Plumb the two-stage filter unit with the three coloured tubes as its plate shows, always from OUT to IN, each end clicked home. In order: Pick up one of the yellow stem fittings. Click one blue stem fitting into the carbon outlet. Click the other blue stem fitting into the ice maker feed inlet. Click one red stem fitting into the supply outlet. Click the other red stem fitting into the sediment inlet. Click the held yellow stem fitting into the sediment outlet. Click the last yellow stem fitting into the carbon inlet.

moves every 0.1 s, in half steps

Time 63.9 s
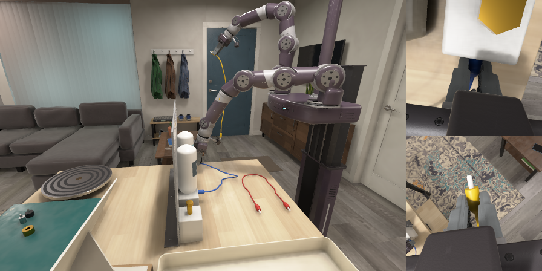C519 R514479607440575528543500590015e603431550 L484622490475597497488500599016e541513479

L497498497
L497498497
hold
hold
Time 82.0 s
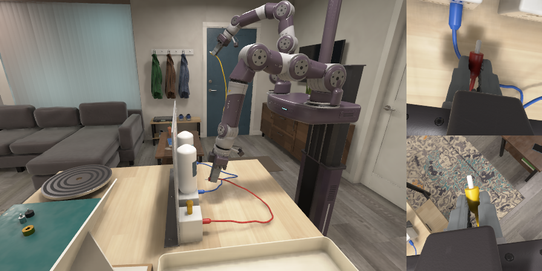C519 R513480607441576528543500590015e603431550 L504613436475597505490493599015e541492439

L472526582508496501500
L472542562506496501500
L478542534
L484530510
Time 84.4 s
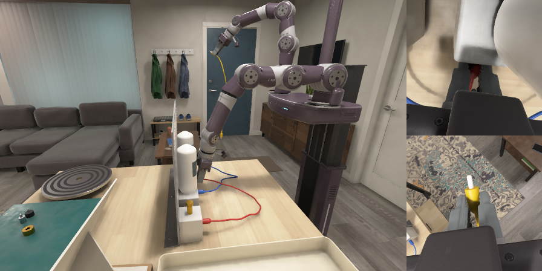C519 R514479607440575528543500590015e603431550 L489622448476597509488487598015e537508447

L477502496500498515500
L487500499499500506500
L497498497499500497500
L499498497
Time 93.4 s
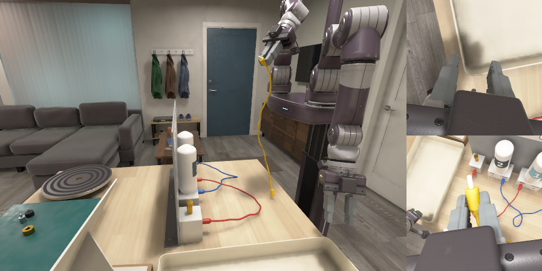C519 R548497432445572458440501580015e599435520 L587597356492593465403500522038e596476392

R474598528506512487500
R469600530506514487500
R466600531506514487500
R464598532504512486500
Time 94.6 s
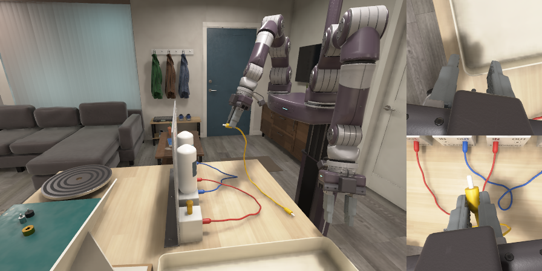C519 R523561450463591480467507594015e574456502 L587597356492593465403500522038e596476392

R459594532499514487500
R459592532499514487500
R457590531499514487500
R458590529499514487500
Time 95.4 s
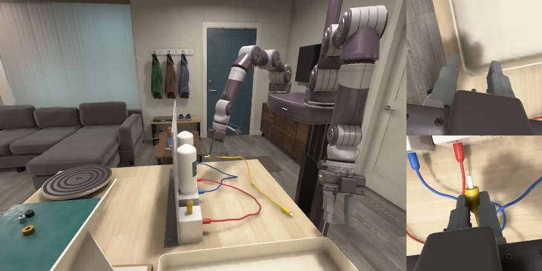C519 R505601461478596485487512598015e550487498 L587597356492593465403500522038e596476392

R457590518
R457584511
R462576507500500500500
R471554500
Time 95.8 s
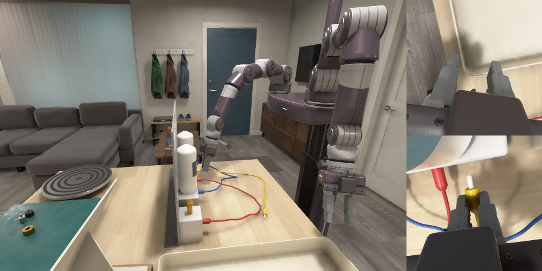C519 R497619464479597486488512599015e544507499 L587597356492593465403500522038e596476392

R483534499
hold
R500502500
hold
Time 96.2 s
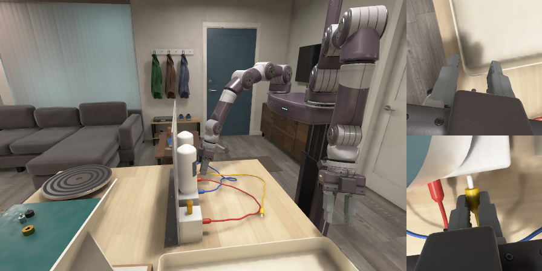C519 R495622463478596485487512598015e544513500 L587597356492593465403500522038e596476392

hold
hold
hold
R502496501
hold
R502496501
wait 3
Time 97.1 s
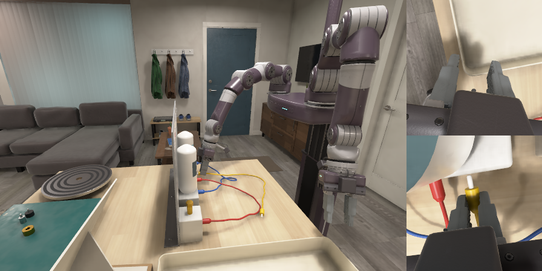C519 R495622463478596485487512598015e544513500 L587597356492593465403500522038e596476392

R501500512499500497500
R499504522500500496500
R498504523
R497504521
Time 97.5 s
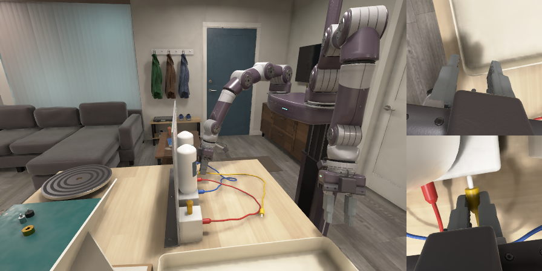C519 R494623466480597485488513598015e542514501 L587597356492593465403500522038e596476392

hold
hold
hold
hold
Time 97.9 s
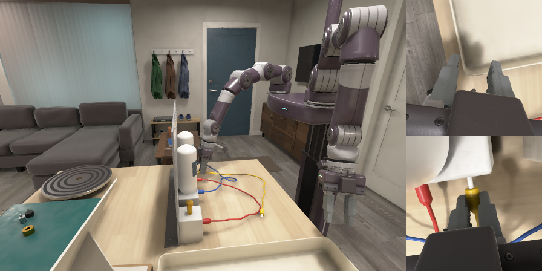C519 R494623467480597485488512598015e542514502 L587597356492593465403500522038e596476392

R493498501
R484498502501500498500
R478498501
R474496499
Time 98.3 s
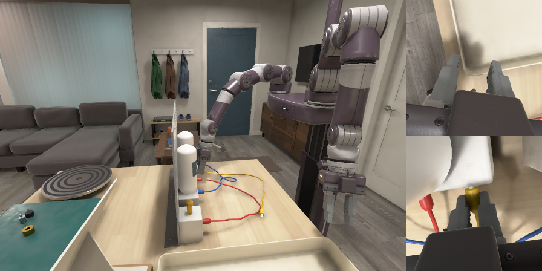C519 R492623467481597486488512599015e541517503 L587597356492593465403500522038e596476392

R472498498
R472498498
R472498498
R476498500499500506500
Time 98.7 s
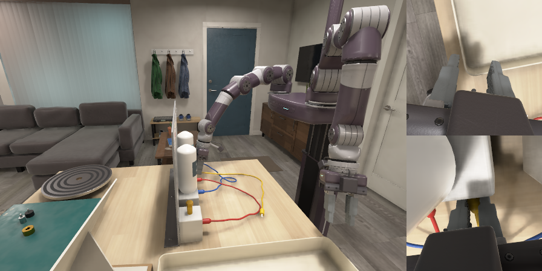C519 R490623466483598486488512599015e541520504 L588597356492593465403500522038e596476392

R474500499499500513500
R477500498497500516500
R485498500496500509500
R495498502498500499500
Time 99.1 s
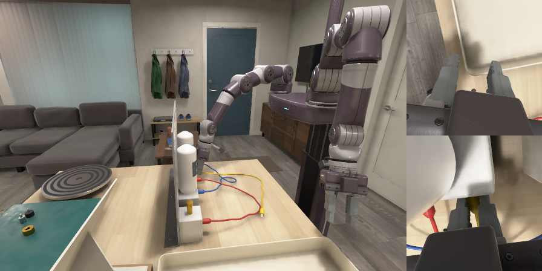C519 R490623466479597486487512598015e541519503 L588597356492593465403500522038e596476392

R497496501
R497498501500502500500
hold
hold
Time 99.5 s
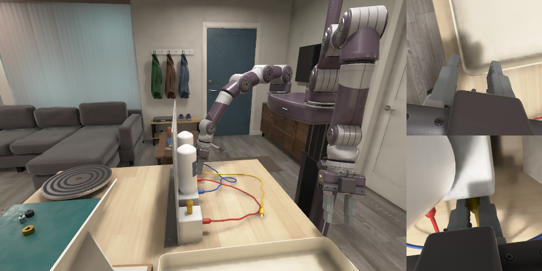C519 R490623466481597486488512599015e541518503 L587597356492593465403500522038e596476392

R501498503
R505498504
hold
hold
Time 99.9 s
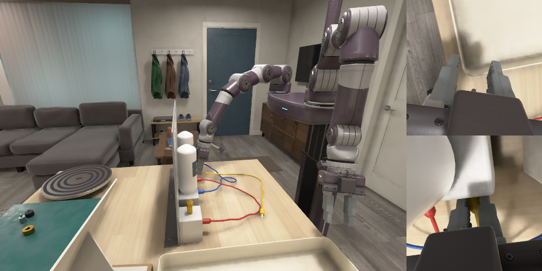C519 R490623466480597485488512598015e541517503 L587597355492593465403500522038e596476392

hold
R505498502500500500523 L494500517
R507496503 L482506536
R515484507 L463514562503502499500
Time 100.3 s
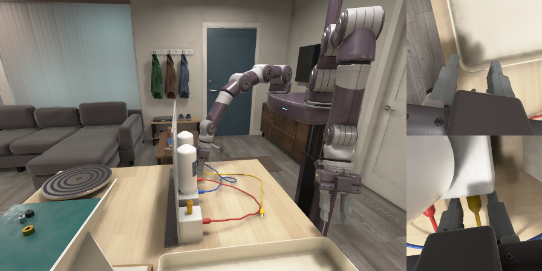C519 R490623467480597486488512598038e541517503 L585598359492593465403500522038e594476393

R521468512 L449520583505502498500
R532448530502500496500 L442524594507502499500
R542432552504502495500 L441524596507504499500
R543426570504502495500 L443524597507504499500
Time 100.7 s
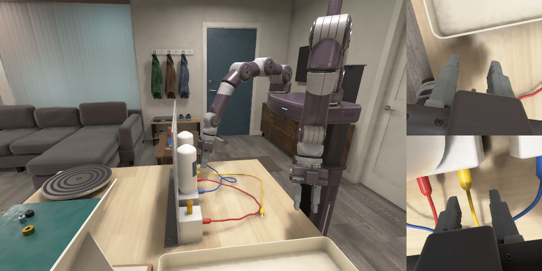C519 R496614472481597487488511599038e542501504 L573603376493595469403501524038e579479400

R540430582504502495500 L443524597507504499500
R535436588503502493500 L444526595506504501500
R531438591503502493500 L442530594506504501500
R530440593505502494500 L444536589507504499500
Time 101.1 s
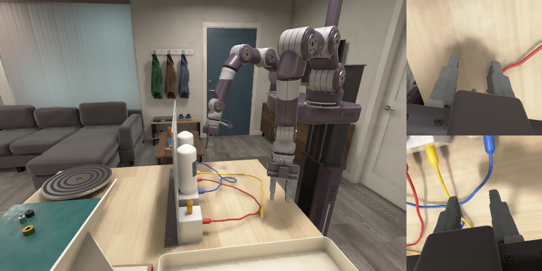C519 R503600489484598489490510599038e543483513 L560609396493596473404501526038e564485413

R530442593504502495500 L448540580
R530444595505502494500 L467536553504502500500
R528442594505504494500 L486530527
R528442594505504494500 L497516507
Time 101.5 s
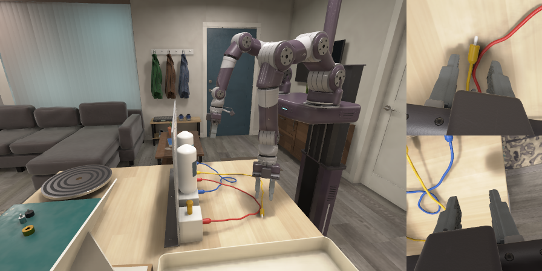C519 R509588508487599491492508599038e546468524 L553617408494597476404501527038e555492422

R530444595505502494500 L499504502
R529444596504502495500
R527444596504502495500
R527442596505502494500
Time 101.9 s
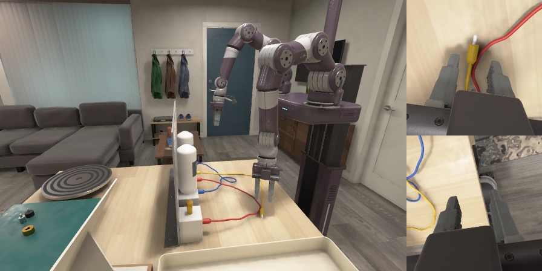C519 R514578525490599493493506600038e552457537 L552618408494597477404501528038e555493422

R529442596505502494500
R529442596505502494500
R530442595505502494500
R528444594505502494500
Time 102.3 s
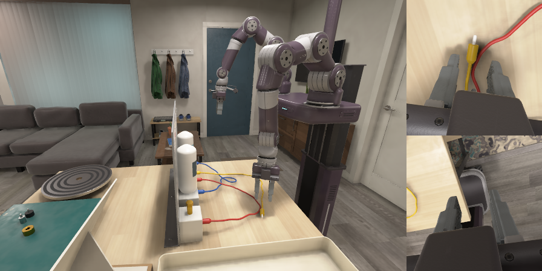C519 R520564546494600496495504600038e560448548 L552618408494597477404500528038e555493422

R528444594505502494500
R528442594505502494500
R530442595505502494500
R529444592505502494500
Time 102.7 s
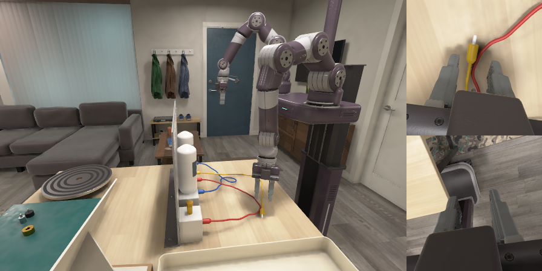C519 R526553565498600498496502600038e570441556 L552618408494597477404500528038e555493422

R527446587504502495500e530478527 Le502500501
R520458566
R511474543
R506488520
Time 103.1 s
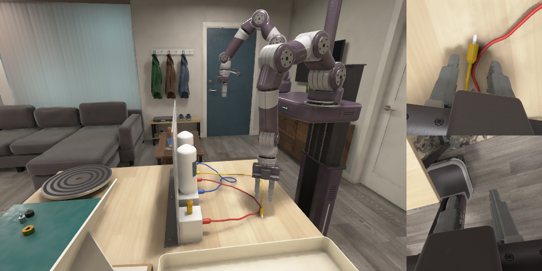C519 R530544579499600499497501600038e575438561 L552618408494597477404500528038e555493422

R503494508503500499500
R502498501
hold
hold
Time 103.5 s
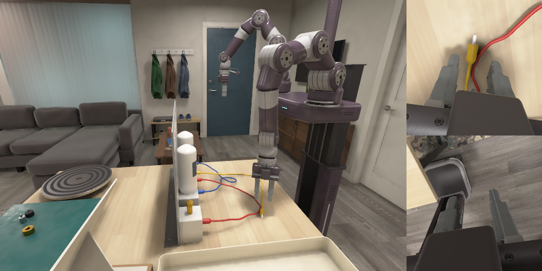C519 R530544580500600500497500600038e576438561 L552618408494597477404500528038e555493423

hold
L503498499
R503500499
L503500499
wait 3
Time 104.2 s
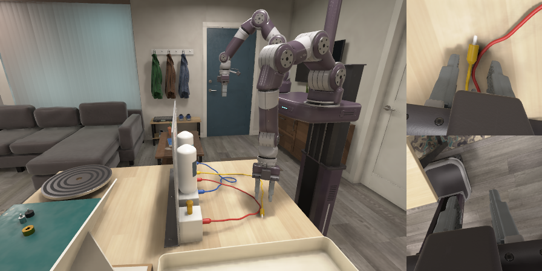C519 R530544580500600500497500600038e575438561 L552618408494597477404501528038e556493422

L501498492500500500496
L500498480
L497500468
L496502461
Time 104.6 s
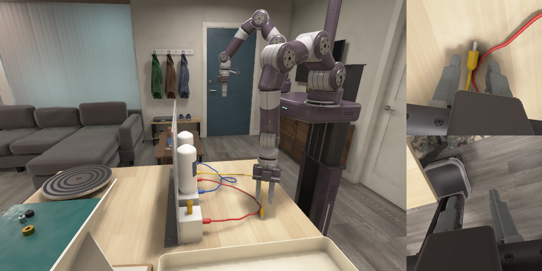C519 R530544580500600500497500600038e575438561 L552618404494597477404501528034e557493419

L495506458
L498510462
L498522475
L500534489
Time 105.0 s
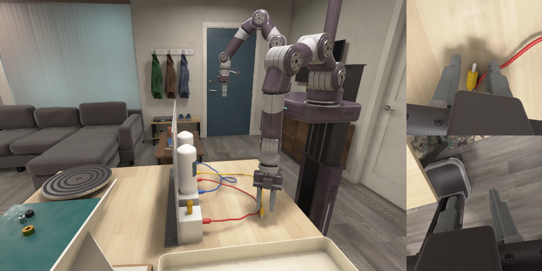C519 R530544579500600500497500600038e575438561 L551620397494597477404500528034e558496414

L501540498501500503500
L501540503
L504536511
L507530519
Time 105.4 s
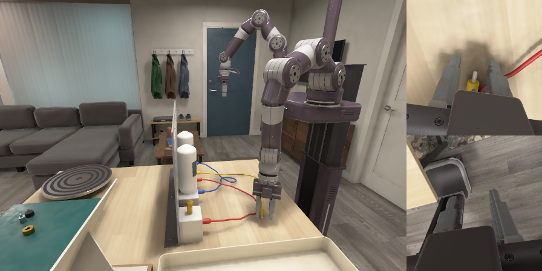C519 R530544579500600500497500600038e576438561 L551630397493597477404500528034e558505413

L511518529
L512506536
L515500540
L512498536
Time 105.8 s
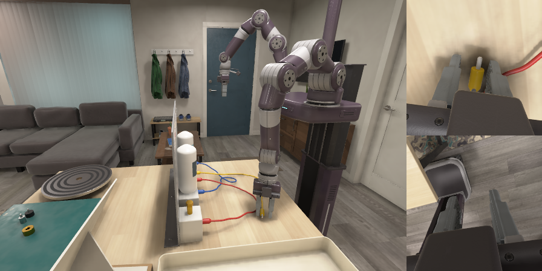C519 R530544580500600500497500600038e576438561 L553633404493597477404500528034e556507418

L508498526
L506500516
L503500508
hold
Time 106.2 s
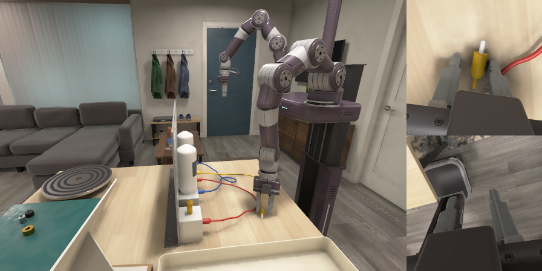C519 R530544580500600500497500600038e575438561 L554633408493597477404500528034e555507420

hold
hold
L502498501500500500466
hold
hold
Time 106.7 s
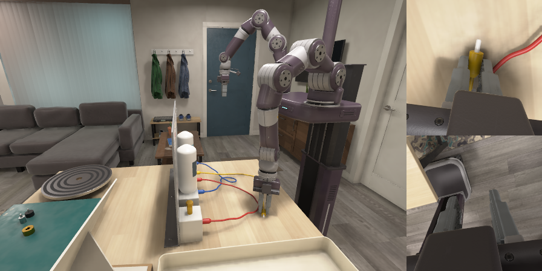C519 R530544580500600500497500600038e576438561 L554633408493597477404500528016e555507421

hold
L503490499
L502476501
L495454502504512495500
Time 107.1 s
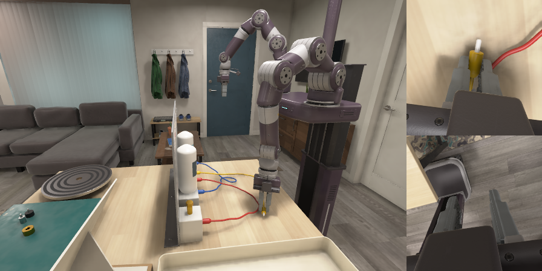C519 R530544580500600500497500600038e576438561 L554629408493597478404500528016e556505421

R504498502 L483430503511528490500
L464426506520538489500
L446442508530540492500
L433462507533540495500
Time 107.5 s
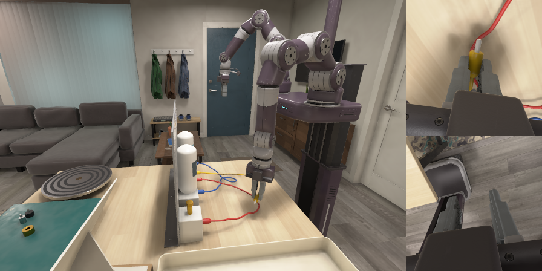C519 R530544580500600500497500600038e576438561 L545616409495600495415499553016e556491419

L427476506533540500500
L423484505524544504500
L424490503512548512500
L425496501502550516500
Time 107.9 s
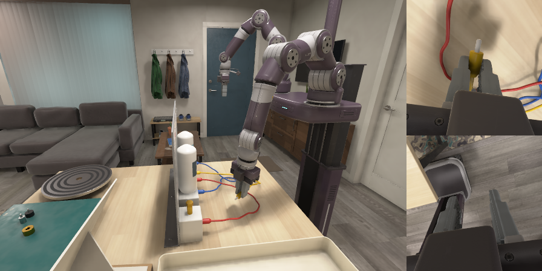C519 R530544580500600500497500600038e576438561 L529614410492599510436487576016e558493419

L422498502495550520500
L420502501493550521500
L421506499493548521500
L422514498493546521500
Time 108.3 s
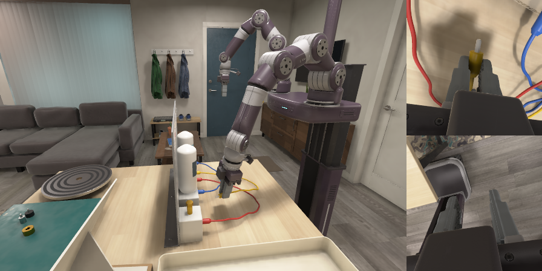C519 R530544580500600500497500600038e576438561 L513615410482598510469485594016e555498422

L425526497492540518500
L440532497491530516500
L465532500
L485522500498504505500
